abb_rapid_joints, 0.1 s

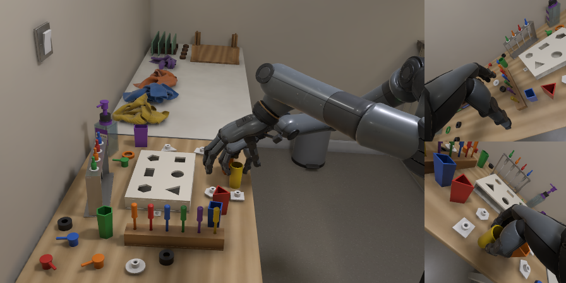R joints 8 45 -21 112 24 -67 36, 565 -290 63, -1 -1 -100, 100 -1 -1, 37, tips 17 18 124, 26 72 125, 6 72 125, -13 41 67. L joints 90 42 -74 82 -115 73 -117, 631 -14 256, 0 0 -100, -100 0 0, 96, tips 17 13 122, 29 -106 123, 6 -107 125, -18 -107 121. Torso joints 653. Base. Camera 793 831 764, -11 -88 -47, -99 10 6
T_ROB_R: MoveAbsJ [7.6,45.3,-21.0,112.0,24.4,-67.4,35.5], vmax, fine, tool0;
T_ROB_R: g_MoveTo 36.8;
T_ROB_R: Set_thumb [17.2,18.5,123.9];
T_ROB_R: Set_index [25.8,71.9,124.9];
T_ROB_R: Set_middle [5.6,71.8,124.7];
T_ROB_R: Set_ring [-13.1,40.6,67.0];
T_ROB_L: MoveAbsJ [90.0,41.7,-73.8,81.6,-115.5,72.8,-117.2], vmax, fine, tool0;
T_ROB_L: g_MoveTo 96.0;
T_ROB_L: Set_thumb [16.8,12.6,122.0];
T_ROB_L: Set_index [29.1,-106.0,123.5];
T_ROB_L: Set_middle [5.6,-106.9,124.6];
T_ROB_L: Set_ring [-18.0,-107.0,121.0];
Set_torso [652.6];
Set_base [0.0,0.0,0.0];

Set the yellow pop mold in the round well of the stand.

T_ROB_R: MoveAbsJ [7.6,45.3,-21.0,112.1,24.3,-67.4,35.6], vmax, fine, tool0;
T_ROB_R: g_MoveTo 29.3;
T_ROB_R: Set_thumb [16.7,20.9,123.9];
T_ROB_R: Set_index [25.0,67.8,124.9];
T_ROB_R: Set_middle [5.6,66.8,124.7];
T_ROB_R: Set_ring [-13.2,40.6,67.2];
